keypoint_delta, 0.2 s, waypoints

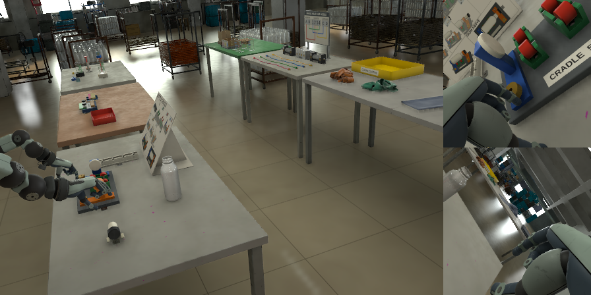R -412 562 987, 42 88 21, 71 -46 54, 28, tips 12 11 104, 13 67 105, 6 36 62, -8 34 55. L -761 751 1525, 1 100 0, -83 1 -56, 40, tips 13 -1 104, 14 -71 106, 6 -36 62, -8 -34 55. Base. Camera 794, -4 40 92, 100 10 0

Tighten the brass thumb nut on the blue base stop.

R501500501499501500499501500t500499500i500500500m500500500r500500500 L502501517497500496504500502t500500500i497496499m500500500r500500500 B500500500
